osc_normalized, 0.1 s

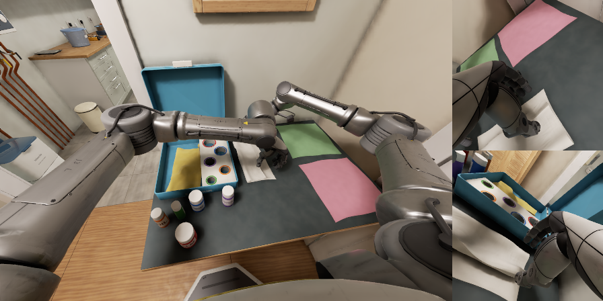R 654 -236 68, 3 21 -98, 2 98 21, 59, tips 12 13 134, 25 88 135, 7 89 135, -11 89 132. L 471 -259 67, 1 21 -98, 3 98 21, 59, tips 13 -14 134, 25 -88 135, 7 -88 135, -12 -89 131. Base. Head -12 46. Camera 135 -19 542, 68 -14 -72, -20 -98 0

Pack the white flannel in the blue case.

[-0.001, -0.011, 0.017, -0.048, 0.016, 0.001, -0.14, 0.000, 0.000, 0.000, 0.000, 0.000, 0.000, 0.000, 0.000, 0.000, 0.000, 0.000, 0.000, 0.003, -0.003, 0.017, -0.043, 0.002, 0.002, -0.13, 0.000, 0.000, 0.000, 0.000, 0.000, 0.000, 0.000, 0.000, 0.000, 0.000, 0.000, 0.000, 0.000, 0.000, 0.000, 0.000, 0.000]
